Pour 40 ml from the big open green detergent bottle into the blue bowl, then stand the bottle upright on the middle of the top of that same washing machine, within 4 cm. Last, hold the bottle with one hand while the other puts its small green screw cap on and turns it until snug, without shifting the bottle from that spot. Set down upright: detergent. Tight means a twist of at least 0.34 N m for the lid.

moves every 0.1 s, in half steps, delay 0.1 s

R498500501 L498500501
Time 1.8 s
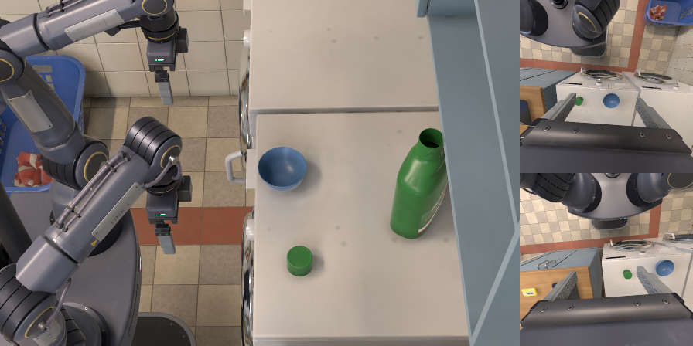C556 R451830442500600500501500600110e401791385 L446823518500600500501500600110e373790509

hold
L501500504498500499500
R498498499 L508500506495500497500e503500518
L516502512491500496500e507500533
L523506516488500495500e512500544
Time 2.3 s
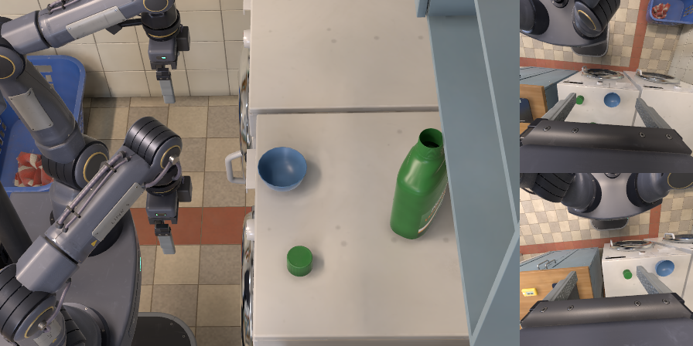C556 R451830442500600500501500600110e401791385 L448823519501600497501503600110e374790510

L531512520486498496500e518502551
L539516520484498496500e526504557
L549522519481498497500e534508563
L559532517479498498500e546510568
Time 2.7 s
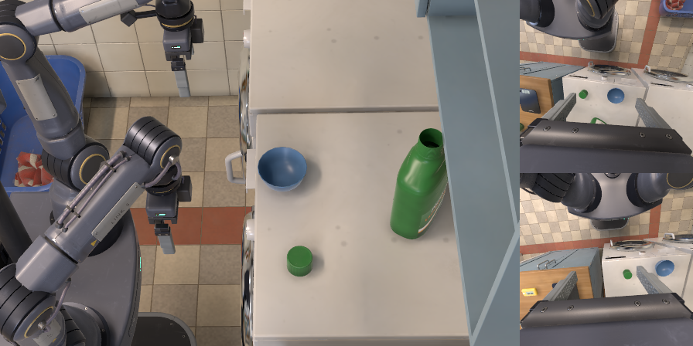C556 R451830442500600500501500600110e401791385 L456826524504599486500514599110e378790521

L567542510479498500500e558514567
L577552501480498503500
L585564491483498507500
L586574480486498510500e595522542
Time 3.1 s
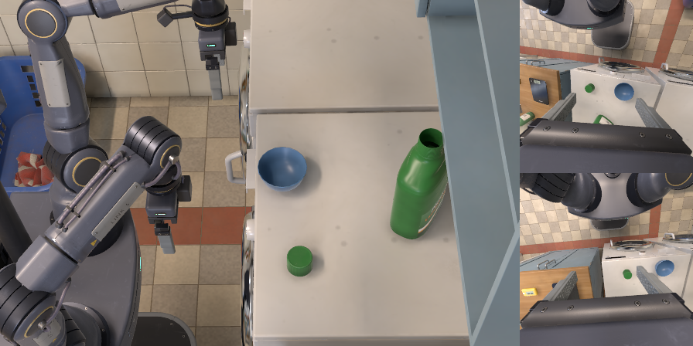C556 R451830442500600500501500600110e401792385 L471836526503596471498529596110e390793536

L585584464489498511500e602524523
L585594447491500513500e610528509
L580604436498500515500e612534493
L571608426502500516500e611534475
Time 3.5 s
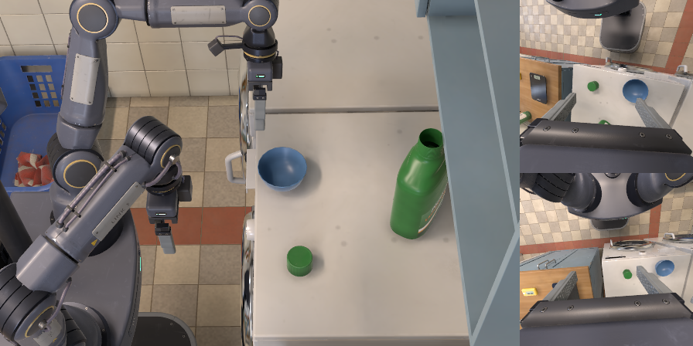C556 R451830442500600500501500600110e401791385 L490855518493593464494536593110e413799542

L562612416506502515500e608536457
L550610413512504513500e598534443
L538608413515504510500e589534432
L526606416519504507500e576534425
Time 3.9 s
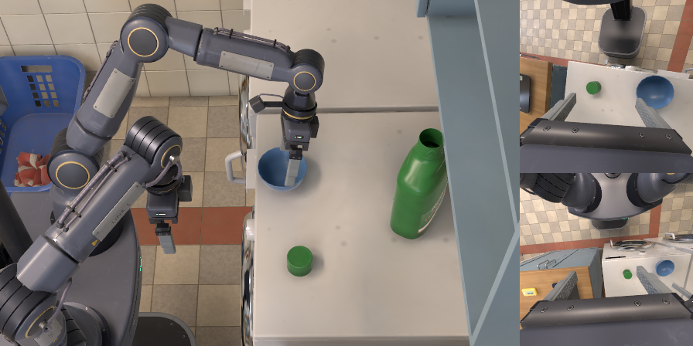C556 R451830442500600500501500600110e401792385 L503879500481594470492529595110e436807534

R498500499 L517602420521506507500e567536419
L511592428520506505500e555534416
L507580438519506501500e542530420
L501570446518506499500e531528425
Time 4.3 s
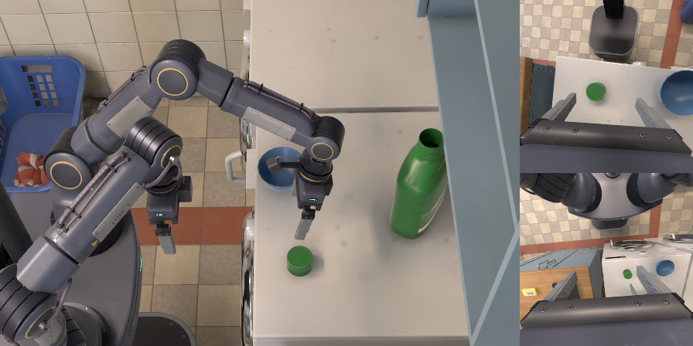C556 R451830442500600500501500600110e401791385 L507898485476596483495516599110e451814517

L498556457516506500500e523524435
L497546466514506498500e516522446
L497534476510506497500e511516459
L498522486506504498500e507512473
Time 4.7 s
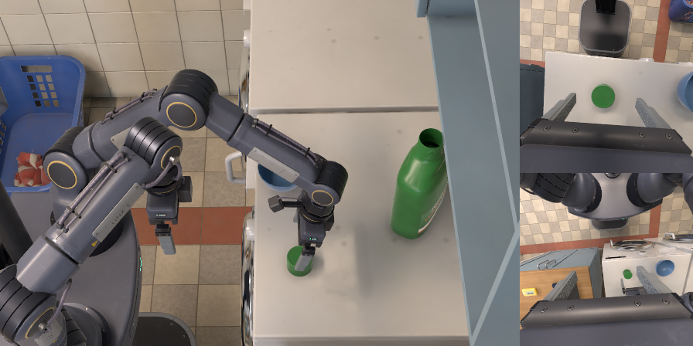C556 R451830442500600500501500600110e401791385 L507912475476597497499503600110e456819502

L498508492504500499500
L498502499
hold
hold
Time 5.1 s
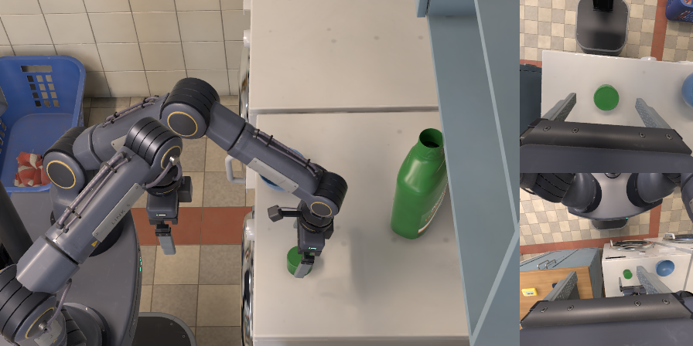C556 R451830442500600500501500600110e401791385 L507915473476597500500500600110e457821498

hold
hold
hold
L496498501
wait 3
R498502501 L498500501
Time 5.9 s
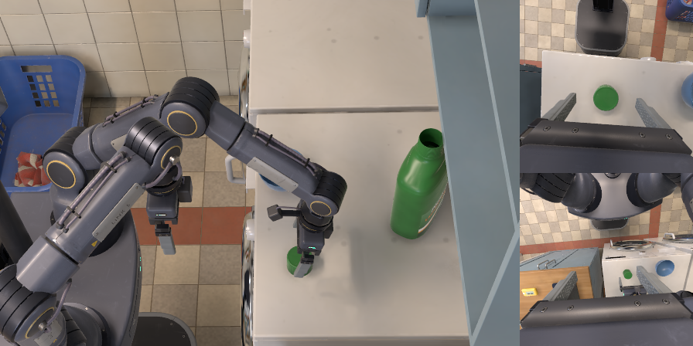C556 R451830442500600500501500600110e401791385 L507915473476597500500500600110e457821499

R498514501e502514501 L498512501e500516500
R498530501e501532502 L498530501e502534499
R498544501e500544500 L498544501e502546499
R496548501e499544498 L498548501e502546499
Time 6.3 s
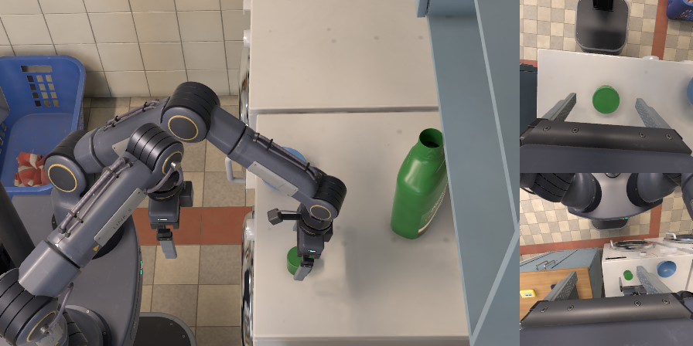C556 R451835442500600500501500600110e401795385 L507920473476597500500500600110e457824499

R496548501e499544498 L498548501e504548499
R498538501e502542501 L498538501e500544500
R498520501e503534503 L498520501e498530501
hold
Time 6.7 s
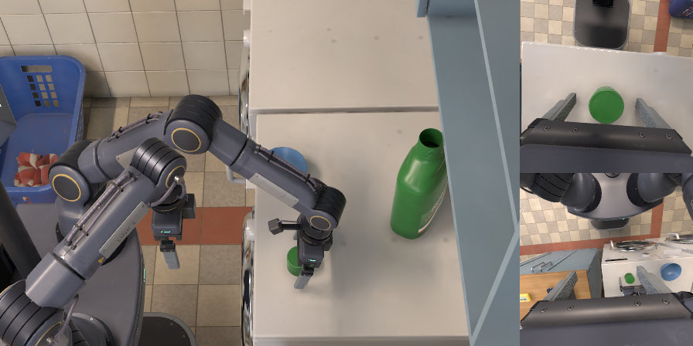C556 R451844442500600500501500600110e401804385 L507928473476597500500500600110e457834499

hold
hold
hold
hold
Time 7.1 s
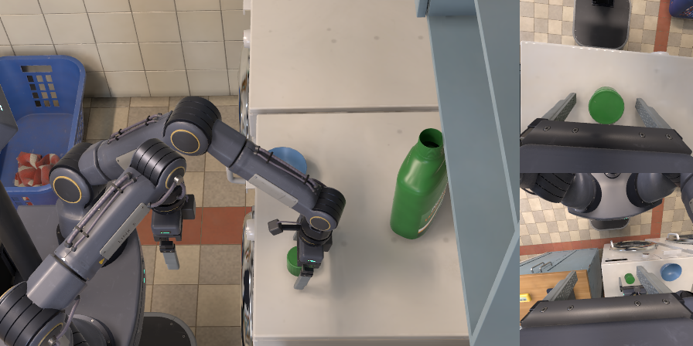C556 R451845442500600500501500600110e401806385 L507929473476597500500500600110e457835499

L498502501500502500460
L497504503500502500460
L497504503500500500460
hold
L498500501500500500460
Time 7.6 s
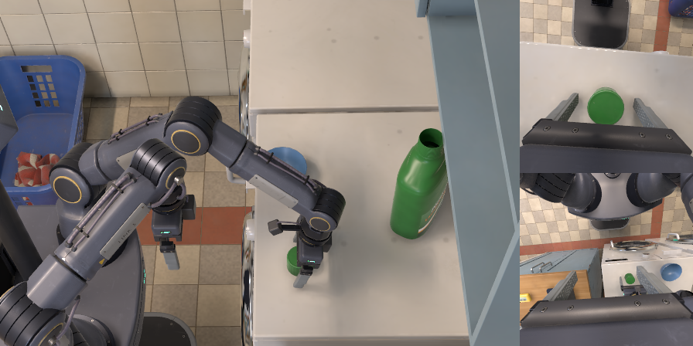C556 R451845442500600500501500600110e401806385 L507930474476597500501500600102e457835499

L498498501500500500460
L498498501499500498460
L498498501499500498460
L498500501500500500490
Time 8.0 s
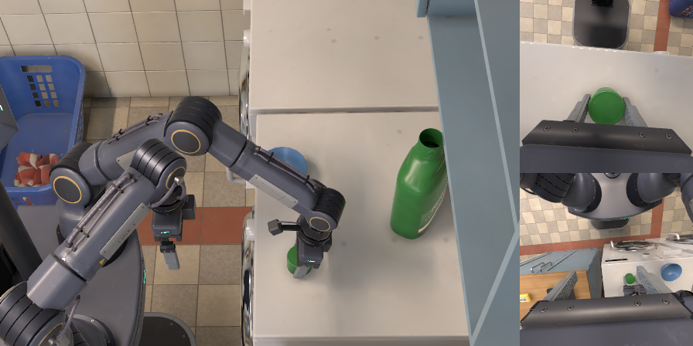C556 R451845442500600500501500600110e401806385 L507930474476597500501500600057e457835499

L498500501500500500490
L498500501500500500490
hold
hold
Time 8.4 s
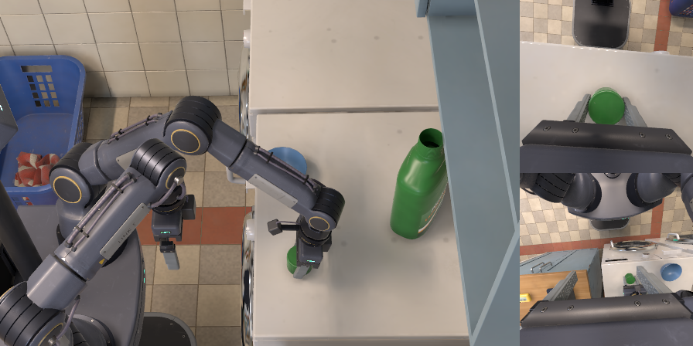C556 R451845442500600500501500600110e401806385 L507930474476597500501500600057e457835499

R507506504501500498500 L499488502
R521514509501498496500 L499472504
R540524516502496493500 L498450509
R556534524504496491500 L498434515499502498500
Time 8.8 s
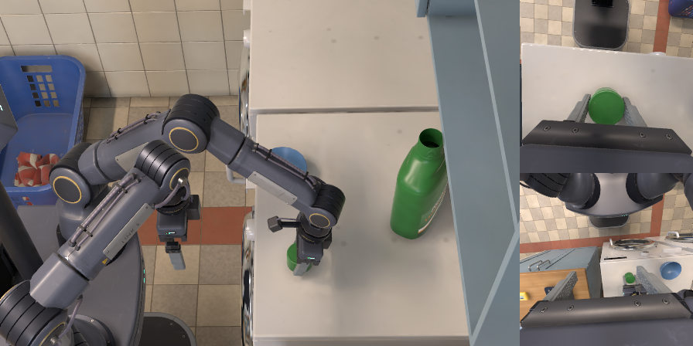C556 R453846443501600500500500600110e402806386 L507927474476597500501500600057e456834499

R573542530505496488500 L497430526496506495500
R583546535508494483500 L494436537494512493500
R589548537509490479500 L491452550492518488500
R591548537510490476500 L488470560491522484500
